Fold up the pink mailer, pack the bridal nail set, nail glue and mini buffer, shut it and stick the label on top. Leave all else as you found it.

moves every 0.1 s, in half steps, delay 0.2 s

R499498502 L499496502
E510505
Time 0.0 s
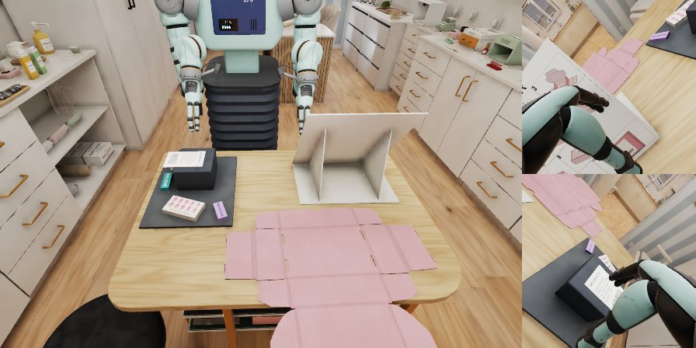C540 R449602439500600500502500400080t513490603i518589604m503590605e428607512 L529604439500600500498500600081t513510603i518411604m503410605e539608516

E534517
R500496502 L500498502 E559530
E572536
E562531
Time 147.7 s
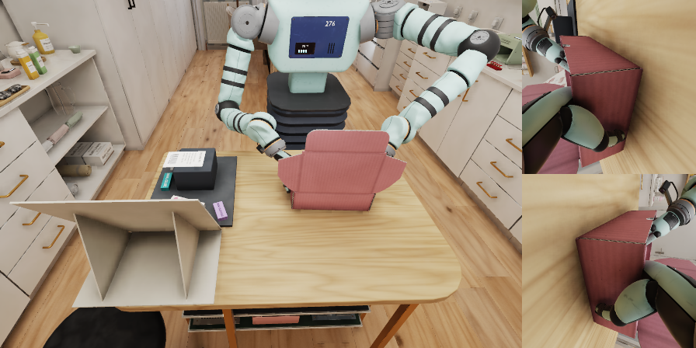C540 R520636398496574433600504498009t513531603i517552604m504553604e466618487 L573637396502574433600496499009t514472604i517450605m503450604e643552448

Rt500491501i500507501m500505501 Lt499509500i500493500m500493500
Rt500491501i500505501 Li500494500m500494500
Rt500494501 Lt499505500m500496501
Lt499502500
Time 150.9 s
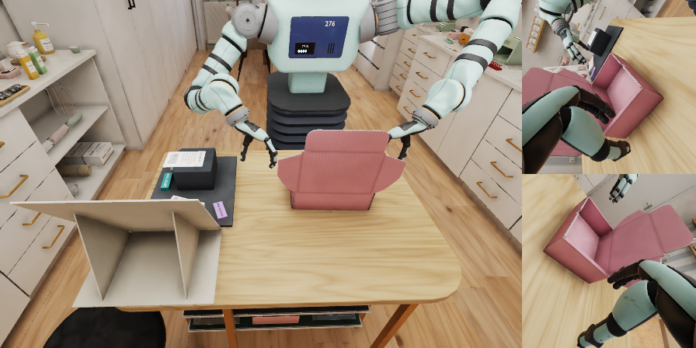C540 R490612399495597476585492448076t513495604i517584606m503583605e441601478 L588613405495597475600507507038t513486604i518436605m503435605e649522455

R436494474500558500500
R436496474500556500500e506506503
R434494472500556500500e510506497
R436494472500556500500e511504489
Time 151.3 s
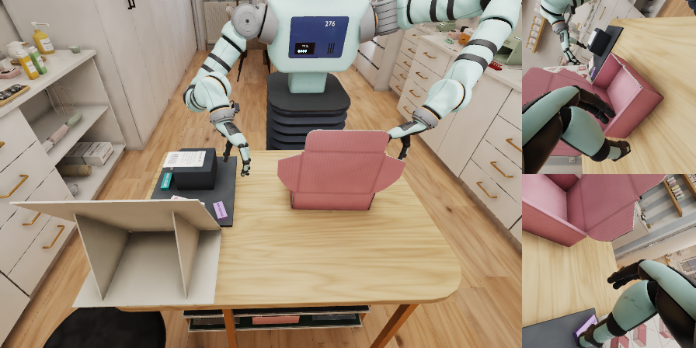C540 R477612394487597480559492420076t513495604i517584606m503583605e440602480 L588613404495597475600507507038t513486604i518436605m503435605e649522455

R436494472500556500500
R436494474500558500500
R434492472500558500500
R436494472500556502500
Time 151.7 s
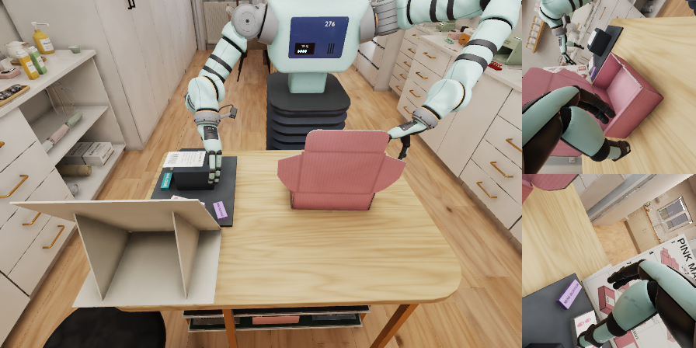C540 R462611388481598488519492402076t513495604i517584606m503583605e443602477 L588613404495597475600507507038t513486604i518436605m503435605e649522455

R438496475500554502500
R442502477500550500500
R461526485500534500500
R483548492500518502500
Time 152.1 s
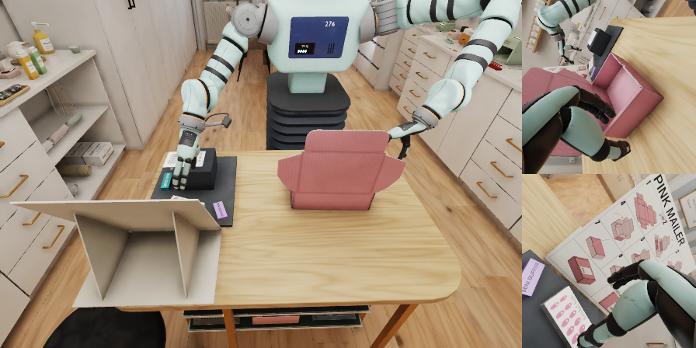C540 R448612382479598497478493403076t513495604i517584606m503583605e446601471 L588613404495597475600507507038t513486604i518436605m503435605e649522455

R494534499
hold
R502498502
hold
